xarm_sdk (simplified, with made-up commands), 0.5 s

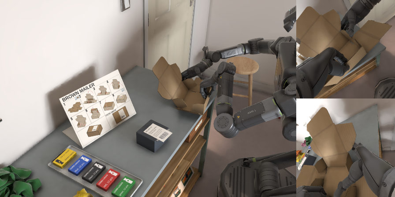R 528 -158 851, 2 93 -36, 94 -14 -32, 96, tips 16 -36 106, 21 129 107, 4 130 108, -13 131 105, -31 125 83. L 412 -59 841, -10 1 -99, -93 35 10, 0, tips 16 -42 123, 21 -55 125, 4 -52 124, -12 -48 121, -28 -51 110. Base. Camera 388 1369 1831, 20 -78 -59, -97 -25 0
right.set_servo_cartesian([528.4, -158.4, 850.5, -139.1, -61.3, 44.3])
right.set_gripper_position(850)
right.move_thumb(15.6, -36.3, 106.2)
right.move_index(20.9, 129.5, 107.1)
right.move_middle(3.9, 130.5, 107.8)
right.move_ring(-12.6, 130.8, 104.6)
right.move_little(-31.0, 125.2, 83.1)
left.set_servo_cartesian([411.6, -59.1, 841.0, 174.2, -1.4, -110.6])
left.set_gripper_position(0)
left.move_thumb(16.3, -42.0, 123.3)
left.move_index(20.5, -55.1, 125.4)
left.move_middle(4.4, -51.7, 124.2)
left.move_ring(-12.4, -48.0, 121.4)
left.move_little(-27.8, -50.5, 109.6)
base.move(0.0, 0.0, 0.0)

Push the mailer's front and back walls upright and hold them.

right.set_servo_cartesian([511.4, -126.6, 848.3, -139.5, -62.0, 43.9])
right.move_thumb(15.0, -35.7, 106.7)
right.move_index(21.5, 128.6, 107.4)
right.move_ring(-12.6, 130.5, 104.5)
right.move_little(-30.9, 125.2, 83.2)
left.set_servo_cartesian([411.2, -59.1, 839.1, 174.1, -1.4, -110.5])
left.move_thumb(18.5, -75.0, 104.3)
left.move_index(19.5, -31.3, 113.5)
left.move_middle(4.9, -42.2, 119.3)
left.move_ring(-11.7, -44.8, 119.8)
base.move(0.0, -0.1, 0.0)
